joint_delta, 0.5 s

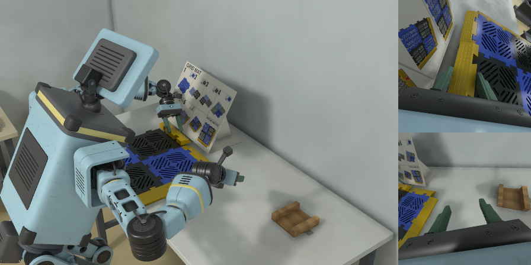R joints 114 102 -79 134 -95 38 11, 466 -373 989, 74 35 -57, 43 -90 0, 66. L joints 111 46 -90 71 -46 75 -70, 579 218 851, -15 -72 -68, -97 0 22, 54. Torso joints 351. Base. Camera -352 -1472 1978, 46 73 -51, 84 -54 -3

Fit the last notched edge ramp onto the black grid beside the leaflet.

L495497500496499498496495 B500500500
